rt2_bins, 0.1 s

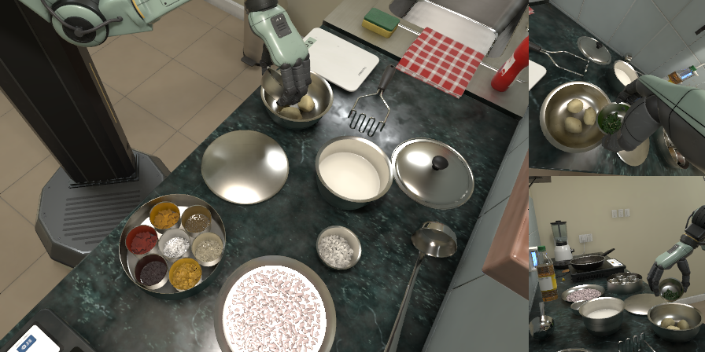R 201 619 1028, 2 -6 -100, 86 51 -1, 75, tips 19 10 149, 26 106 150, 5 102 150, -16 99 145. Camera 767 447 1610, -49 14 -86, 17 98 7

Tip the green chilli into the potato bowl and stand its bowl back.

0 129 130 128 120 124 138 121 128 128 128 128 128 128 128 128 128 128 128 128
